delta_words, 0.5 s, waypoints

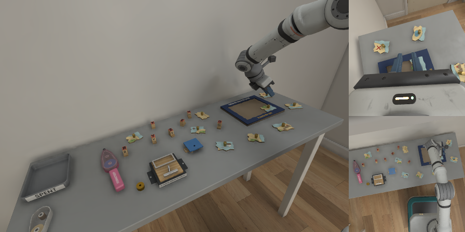R 420 390 763, 64 76 13, 22 -1 -98, 24. Camera 465, -5 53 84, 100 9 0

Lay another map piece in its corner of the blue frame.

R right 23 down 7 away 64 tipnear 1 ccw 37 tipleft 3
